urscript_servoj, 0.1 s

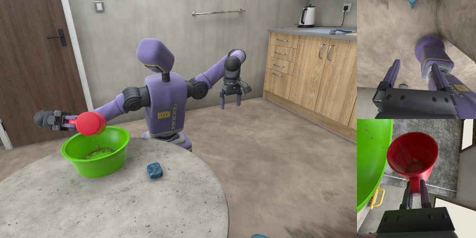R joints -6 61 68 87 146 -80 3, 342 -392 189, 71 70 10, -41 28 87, 14. L joints 17 122 27 121 129 -91 40, 316 231 132, 0 0 -100, 0 -100 0, 68. Torso joints 49. Camera 1130 -261 525, -86 27 -44, 32 95 -5
servoj([-0.1041, 1.0657, 1.1855, 1.5132, 2.5530, -1.3877, 0.0555]) # right
rq_move(201) # right
servoj([0.3010, 2.1313, 0.4667, 2.1179, 2.2543, -1.5876, 0.7011]) # left
rq_move(0) # left
set_torso([0.049])

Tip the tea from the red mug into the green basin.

servoj([-0.0759, 1.0535, 1.1807, 1.5152, 2.5364, -1.3976, 0.0482]) # right
rq_move(253) # right
servoj([0.2987, 2.1303, 0.4650, 2.1200, 2.2519, -1.5849, 0.7018]) # left
set_torso([0.050])
